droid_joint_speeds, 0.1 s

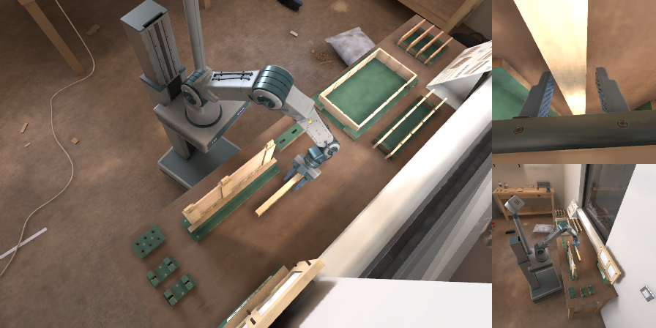R joints 2 47 19 98 -53 69 -30, 555 -31 30, -13 -62 -77, 98 -21 1, 47. Torso joints 471. Base. Camera 560 -458 1041, -19 35 -92, 81 59 5

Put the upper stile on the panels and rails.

[0.00, 0.00, 0.00, 0.00, 0.00, 0.00, 0.00, 0.94, 0.000, 0.000, 0.000, 0.00]
